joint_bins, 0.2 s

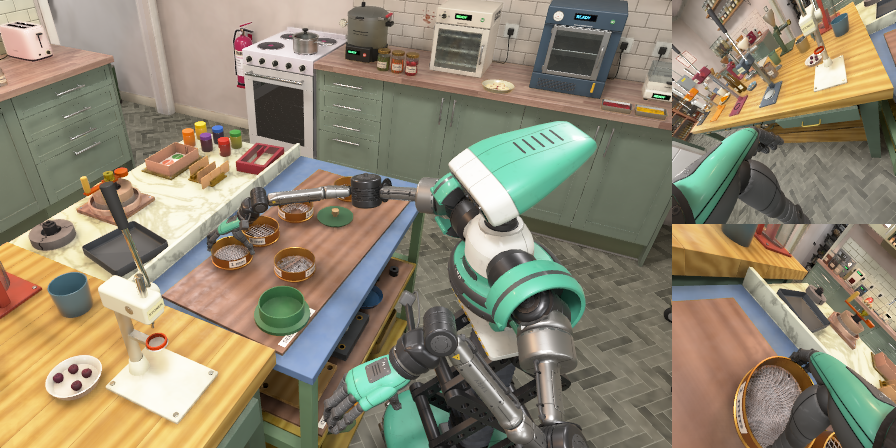R joints 82 40 -70 45 -119 55 -155, 713 -419 49, -1 1 -100, 95 -30 -1, 96, tips 16 -23 117, 21 118 117, 4 118 118, -13 114 118, -28 110 98. L joints 52 68 -2 113 71 -103 22, 459 380 295, 0 0 -100, -100 0 0, 96, tips 15 12 123, 21 -106 124, 4 -106 125, -13 -107 122, -28 -104 102. Torso joints 236. Base. Camera 607 881 1051, -15 -80 -57, -99 17 2

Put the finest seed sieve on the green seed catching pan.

129 132 128 137 127 132 133 255 128 130 129 128 124 129 128 126 129 128 126 129 128 126 129 127 129 130 129 129 128 128 255 128 128 128 128 128 128 128 128 128 128 128 128 128 128 128 128 128 128 128
